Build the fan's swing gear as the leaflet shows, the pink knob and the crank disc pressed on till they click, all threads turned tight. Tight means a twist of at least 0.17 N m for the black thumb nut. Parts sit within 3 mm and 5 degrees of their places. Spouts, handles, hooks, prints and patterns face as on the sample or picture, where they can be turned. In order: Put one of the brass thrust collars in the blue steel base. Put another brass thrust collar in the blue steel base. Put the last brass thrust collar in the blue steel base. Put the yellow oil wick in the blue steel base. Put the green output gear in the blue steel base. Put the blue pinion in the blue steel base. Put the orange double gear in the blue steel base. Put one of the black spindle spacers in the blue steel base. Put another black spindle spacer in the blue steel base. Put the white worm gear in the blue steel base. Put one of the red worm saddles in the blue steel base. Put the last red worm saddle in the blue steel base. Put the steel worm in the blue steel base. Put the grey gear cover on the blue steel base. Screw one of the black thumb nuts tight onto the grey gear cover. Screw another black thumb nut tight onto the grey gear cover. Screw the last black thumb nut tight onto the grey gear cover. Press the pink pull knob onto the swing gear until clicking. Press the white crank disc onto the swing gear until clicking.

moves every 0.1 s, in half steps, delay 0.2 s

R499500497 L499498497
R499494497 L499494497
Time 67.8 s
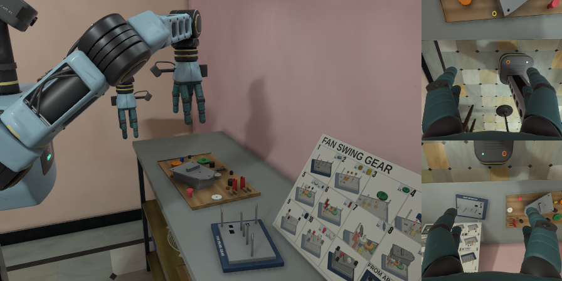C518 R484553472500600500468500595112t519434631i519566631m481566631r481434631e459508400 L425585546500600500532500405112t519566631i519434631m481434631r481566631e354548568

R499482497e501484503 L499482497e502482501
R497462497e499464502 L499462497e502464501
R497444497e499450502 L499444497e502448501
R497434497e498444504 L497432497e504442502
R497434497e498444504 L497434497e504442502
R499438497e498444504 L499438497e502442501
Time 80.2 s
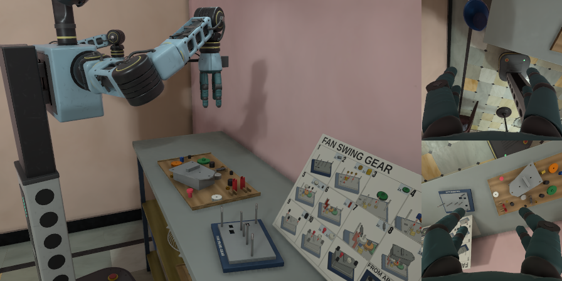C518 R498550503500600500491500600085t519450631i519552632m481552632r481448632e458527447 L391564658500600500558500418112t519566631i519434631m481434631r481566631e317527659

Rt500516483i500486485m500486485r500514485
Rt500513485i500485483m500485483r500515483
Rt500510490i500488487m500488487r500512487
Rt500508494i500491490m500491490r500509490
Rt500509498i500492495m500492495r500508495
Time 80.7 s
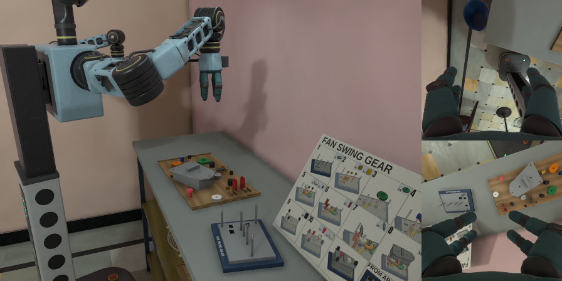C518 R498550503500600500491500600047t519470615i519533619m481533619r481467619e458527447 L391564658500600500558500418112t519566631i519434631m481434631r481566631e317527659

Rt500503499i500492497m500492497r500508497
Rt500502499i500499499m500499499r500501499
Rt500508496i500491494m500491494r500509494
Rt500502499i500496498m500496498r500504498
Rt500505497i500489495m500489495r500511495
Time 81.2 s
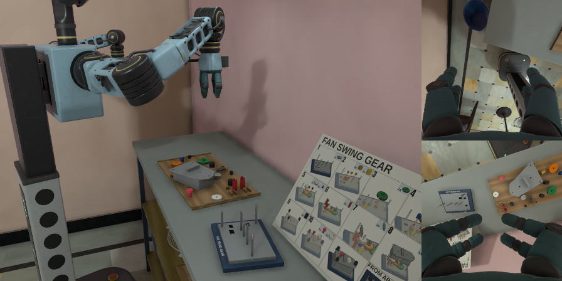C518 R498550503500600500491500600026t519479609i519521609m481521609r481479609e458527447 L391564658500600500558500418112t519566631i519434631m481434631r481566631e317527659

Rt500497502i500501502m500501502r500499502
R494502503500502500500t500498502i500503503m500503503r500497503
R486510515500506500500
R473524531500514502500
R457542554501524504500
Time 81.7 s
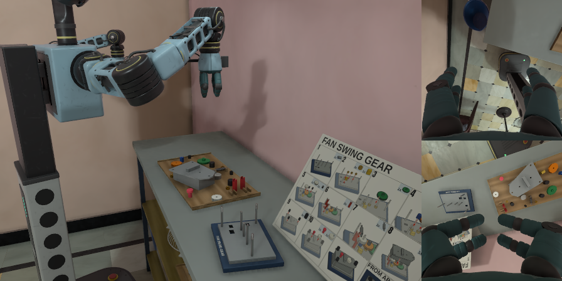C518 R498550503500600500492500600019t519482609i519517608m481517608r481483608e458527447 L391564658500600500558500418112t519566631i519434631m481434631r481566631e317527659

R442558573501532504500
R432572585501538506500
R427580592501542506500
R425586594503542506500
R425590594503542508500
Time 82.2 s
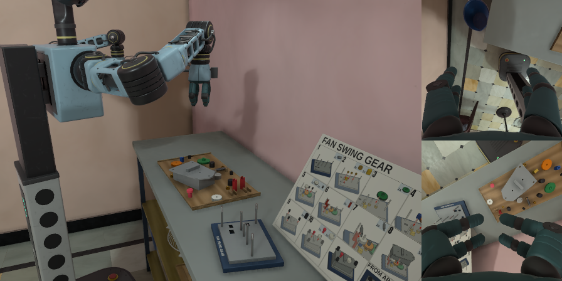C518 R489560516498600500510501599020t519482609i519519609m481519609r481481609e460527448 L391564658500600500558500418112t519566631i519434631m481434631r481566631e317527659

R427592592503542508500
R428596590505542507500
R430598587505540505500
R434602585505538505500e550526564
R437606580505536505500
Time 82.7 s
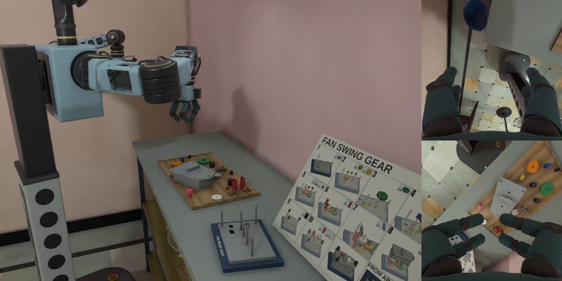C518 R476576532494600501536501593021t519482609i519519609m481519609r481481609e469530456 L391564658500600500558500418112t519566631i519434631m481434631r481566631e317527659

R440610575505534503500
R443616571505532503500
R447620566505530503500
R451624559507528503500
R458628552506524501500
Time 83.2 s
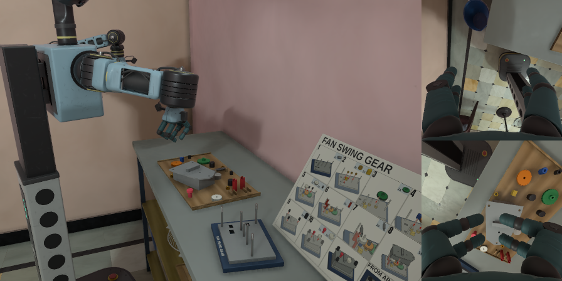C518 R463600550492600505559501580021t519482609i519519609m481519609r481481609e479537471 L391564658500600500558500418112t519566631i519434631m481434631r481566631e317527659

R468628540504520501500e506560556
R477620528504514499500e500554545
R486598515e497540531
R491570506502504500500
R496540501
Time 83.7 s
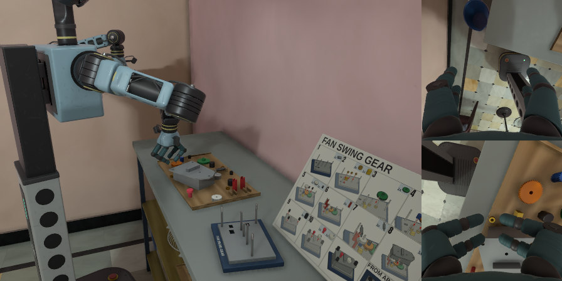C518 R457623559491599507570501571021t519482609i519519609m481519609r481481609e481549483 L391564658500600500558500418112t519566631i519434631m481434631r481566631e317527659

hold
hold
hold
hold
R500500498
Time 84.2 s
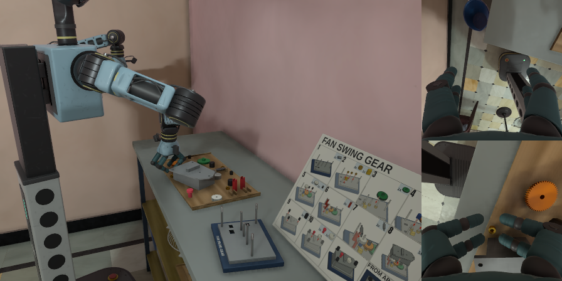C518 R456632560491599508571500570021t519482609i519519609m481519609r481481609e481552486 L391564658500600500558500418112t519566631i519434631m481434631r481566631e317527659

hold
R499500496
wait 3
R500510498
R500522498
R500532498
R500532500
R500526500
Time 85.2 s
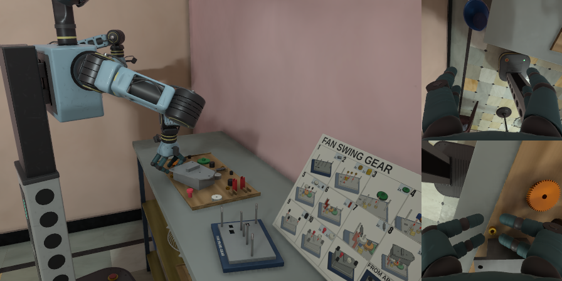C518 R456632560491599508571500570021t519482609i519519609m481519609r481481609e481553486 L391564658500600500558500418112t519566631i519434631m481434631r481566631e317527659

R500518498
R500510498
hold
hold
hold
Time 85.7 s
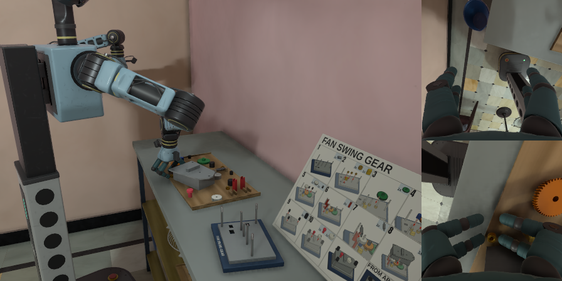C518 R456637560492599508571500570021t519482609i519519609m481518608r481481609e480555487 L391564658500600500558500418112t519566631i519434631m481434631r481566631e317527659

Rt500505500i500495500m500497502r500505500
hold
Rt500505500i500495500m500497502r500505500
Rt500505500i500495500m500496501r500500499
Rt500505500i500495500m500496501r500500499
Rt500505500i500495500m500496501
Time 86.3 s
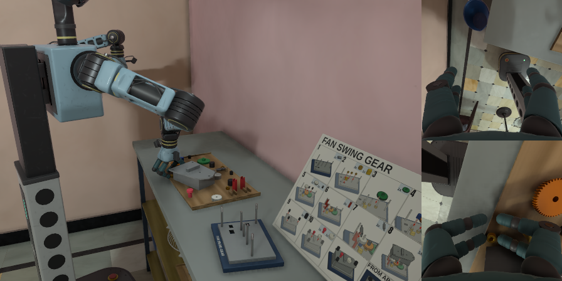C518 R456638560492599508571500570012t519486609i519514609m481517608r481484610e480555487 L391564658500600500558500418112t519566631i519434631m481434631r481566631e317527659

Rt500505500i500495500
Rt500505500i500495500m500496501
Ri500495500
Rt500500499i500499498m500500501r500502498
Rr500502499
hold
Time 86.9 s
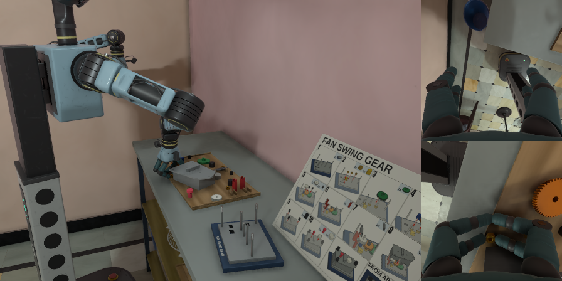C518 R456638560492599508571500570000t519494610i519507610m481513607r481483609e480555487 L391564658500600500558500418112t519566631i519434631m481434631r481566631e317527659

R497500496t500501499i500499499m500500501r500503499
R497496496
R499490496t500501500
R500480498
R500474498502500500500
R500472498
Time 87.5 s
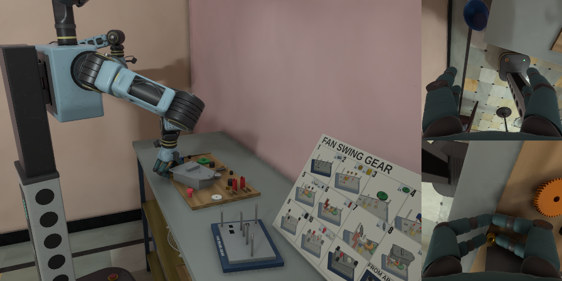C518 R456637560492599508571500570000t519494609i519508609m481514608r481485609e480555487 L391564658500600500558500418112t519566631i519434631m481434631r481566631e317527659

R498478498i500498499
hold
hold
R500498498
hold
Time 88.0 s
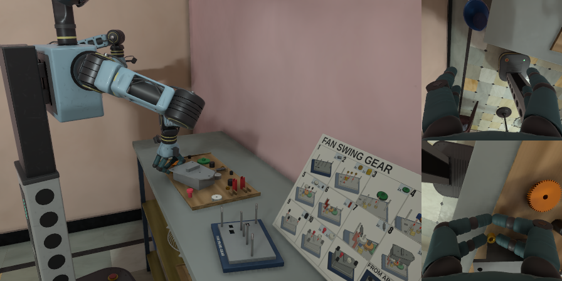C518 R456633560492599509571500570000t519494609i519507609m481514609r481485609e480553485 L391564658500600500558500418112t519566631i519434631m481434631r481566631e317527659

hold
R500488498
R500474498
R500456498
R501442494
R515440469500498500500
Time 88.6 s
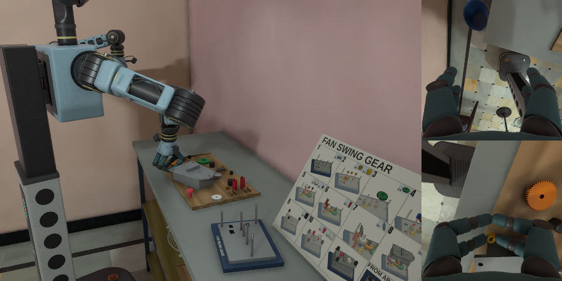C518 R456631560492599509571500570000t519494609i519507609m481514609r481485609e481553485 L391564658500600500558500418112t519566631i519434631m481434631r481566631e317527659

R532448438500496500500
R551462406500494500500
R562476381498494500500
R569484370498492500500
R572488366498492500500
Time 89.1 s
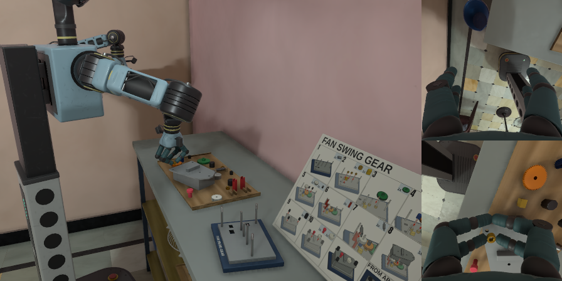C518 R461620550492599509570499572000t519494609i519507609m481514609r481485609e479546475 L391564659500600500558500418112t519566631i519434631m481434631r481566631e317527659

R572490364500492500500
R574492363500492500500
R574492363498492500500
R574492363498492500500
R574492363498492498500e434466451
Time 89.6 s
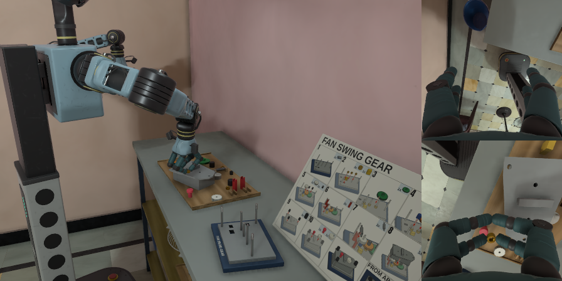C518 R474618526491599509566499575000t519494609i519507609m481514609r481485609e465535452 L391564658500600500558500418112t519566631i519434631m481434631r481566631e317527659

R574492363500492498500e441474464
R572494364500492498500e448482471
R572494364500492500500
R572494364498492500500
R574492363498492498500
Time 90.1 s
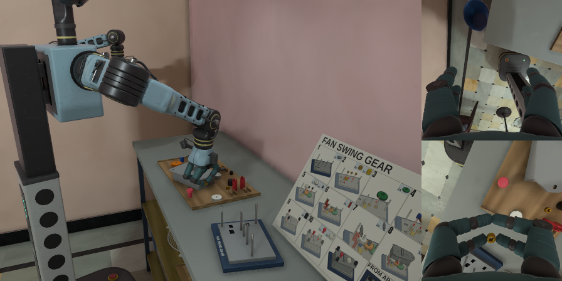C518 R490617499490599508562499578000t519494609i519507609m481514609r481485609e451528442 L391564658500600500558500418112t519566631i519434631m481434631r481566631e317527659

R574494363498492498500
R572494366498492498500
R570494368498492498500
R566494377498492498500
R553496397
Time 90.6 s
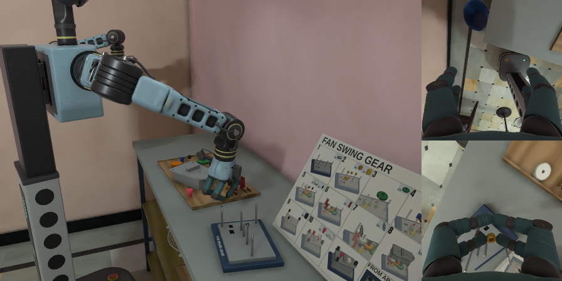C518 R504616472490599508558500582000t519494609i519507609m481514609r481485609e448526441 L392564658500600500558500418112t519566631i519434631m481434631r481566631e317527659

R539496424498494498500
R523498455
hold
R503498493
R500498498500500500500
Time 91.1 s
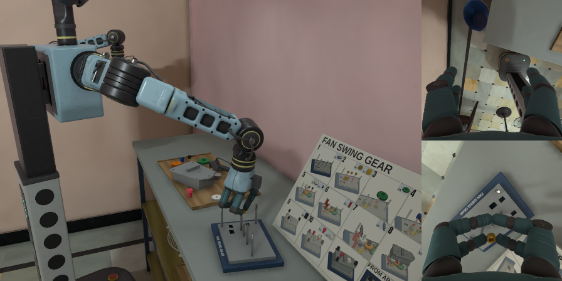C518 R515615452490599507554500584000t519494609i519507609m481514609r481485609e452528443 L392564658500600500558500418112t519566631i519434631m481434631r481566631e317527659

hold
hold
hold
hold
hold
R496498501
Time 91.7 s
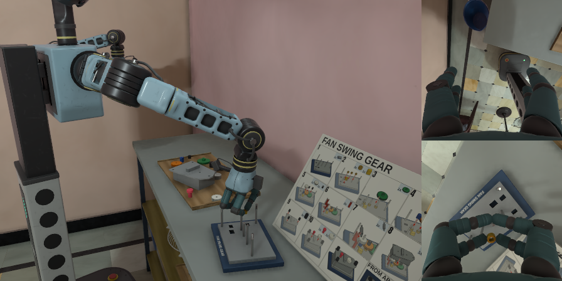C518 R516615452490599507554500584000t519494609i519507609m481514609r481485609e452528443 L392564658500600500558500418112t519566631i519434631m481434631r481566631e317527659

hold
R496498503
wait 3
R496498501
R496502503
R497524505
R497548507
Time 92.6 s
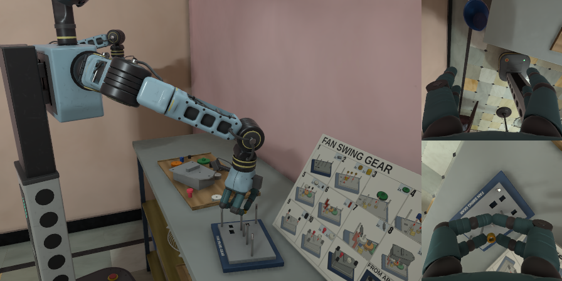C518 R515615452490599507554500584000t519494609i519507609m481514609r481485609e452528443 L392564658500600500558500418112t519566631i519434631m481434631r481566631e317527659

R497548505
R499534504
R498518500
R496510501
R496508501
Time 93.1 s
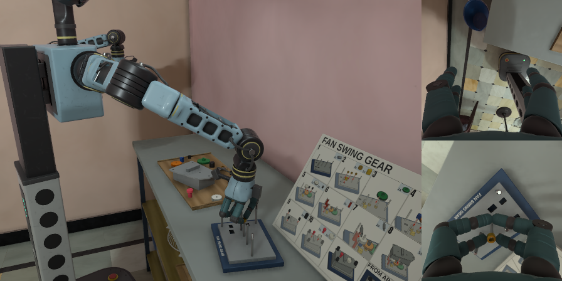C518 R515622453489599507554500584000t519494609i519507609m481514609r481485609e455529444 L392564658500600500558500418112t519566631i519434631m481434631r481566631e317527659

R498506500
hold
hold
hold
hold
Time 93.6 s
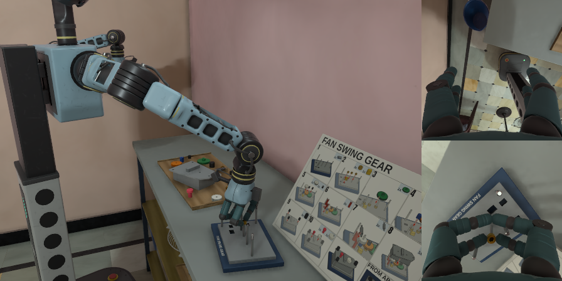C518 R515624453490599507554500584000t519494609i519507609m481514609r481485609e455530445 L392564658500600500558500418112t519566631i519434631m481434631r481566631e317527659

hold
hold
R498508500
R498518498
R498530498
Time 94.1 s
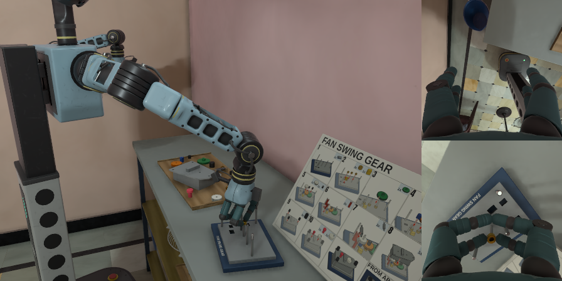C518 R515624453490599507554500584000t519494609i519507609m481514609r481485609e455530445 L392564658500600500558500418112t519566631i519434631m481434631r481566631e317527659

R498536500
R498536500
R498532500
R498524500
R498516500
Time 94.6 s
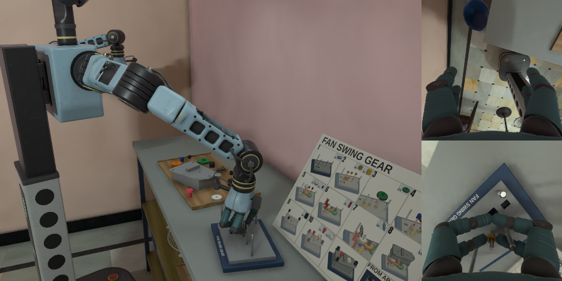C518 R515630453489599507554500584000t519494609i519507609m481514609r481485609e458532447 L392564658500600500558500418112t519566631i519434631m481434631r481566631e317527659

R498508500
hold
hold
hold
Rt500499500i500500499r500500499
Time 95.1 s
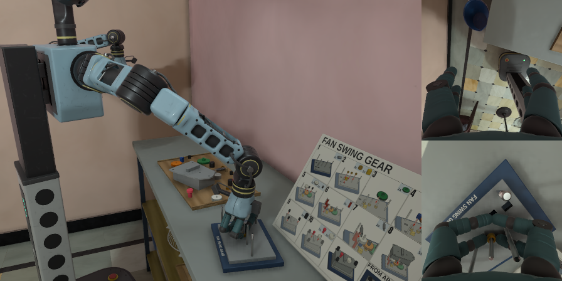C518 R515633453490599507554500584000t519494609i519507609m481514609r481485609e459533448 L392564658500600500558500418112t519566631i519434631m481434631r481566631e317527659

Rt500495500i500504500m500502500r500499500
Rt500490500i500509500m500504500r500497500
Rt500489500i500510500m500505500
Rm500504501r500497501
Rm500503501
hold
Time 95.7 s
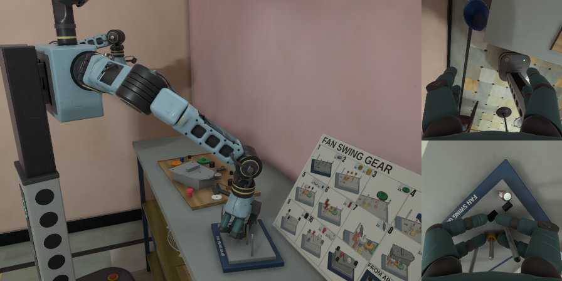C518 R515633453490599507554500584013t519485609i519514609m481517608r481483608e459533448 L392564658500600500558500418112t519566631i519434631m481434631r481566631e317527659

R498500500m500502501
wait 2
R498484500
R498466500r500498501
R498438500r500499500
R498412500m500499500
R499390504500498500500e456478471
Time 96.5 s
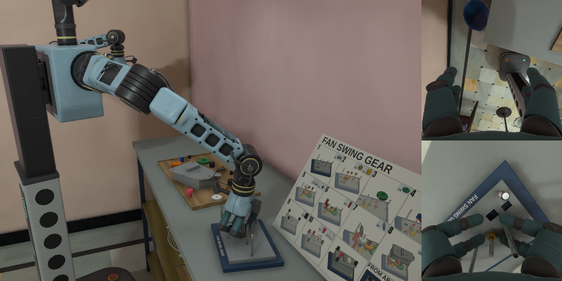C518 R515632453490599507554500584020t519481609i519518609m481520609r481481609e459532447 L392564658500600500558500418112t519566631i519434631m481434631r481566631e317527659

R501382516500490502500r500501500
R506408548503468506500
R514442583504446511500
R520474612505428515500
R522492626505420519500
